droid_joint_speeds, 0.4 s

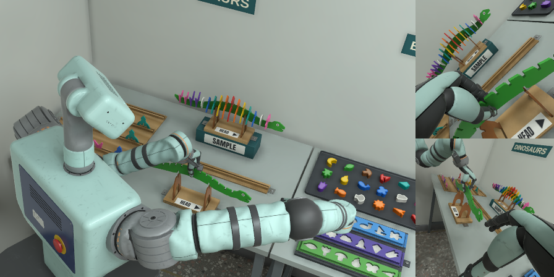R joints 95 58 -129 70 -149 -69 -69, 500 -236 172, -32 32 -89, 41 89 17, 81, tips 13 -10 103, 18 89 104, 3 90 105. L joints 31 12 -32 111 46 -138 114, 463 102 131, 1 -3 -100, -91 -42 1, 1, tips 13 -31 105, 18 -44 106, 4 -46 106. Torso joints 311. Base. Camera -416 -812 1354, 54 53 -65, 74 -67 7

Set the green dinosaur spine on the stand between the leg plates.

[0.00, 0.00, 0.00, 0.00, 0.00, 0.00, 0.00, 0.00, 0.000, 0.000, 0.000, 0.000, 0.000, 0.000, 0.000, 0.000, 0.000, -0.04, -0.09, -0.04, -0.04, -0.21, -0.08, 0.19, 1.00, 0.000, 0.000, 0.000, 0.000, 0.000, 0.000, 0.000, 0.000, 0.000, 0.000, 0.000, 0.000, 0.000]
